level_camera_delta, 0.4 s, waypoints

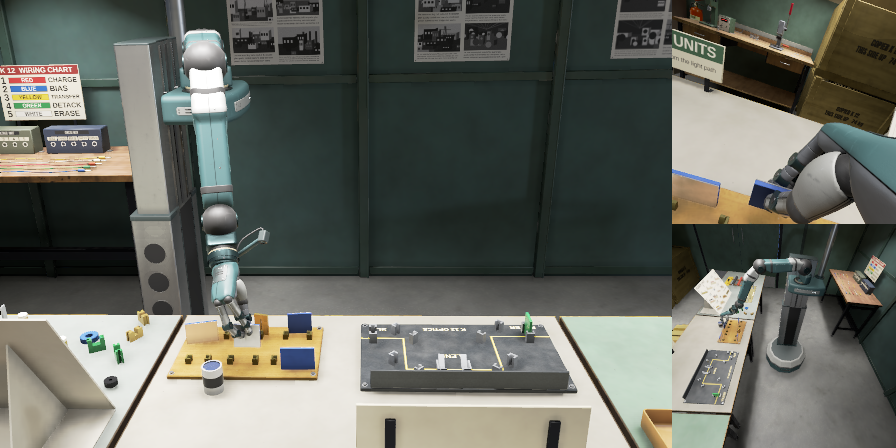R -195 630 1087, 37 92 -15, -25 -5 -97, 2, tips 14 36 125, 21 51 126, 4 56 125. Base. Camera 728, -1 35 94, 100 2 0

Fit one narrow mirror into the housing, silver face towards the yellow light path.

R490469543500501500498t503511497i499498498m500498499 B500500500
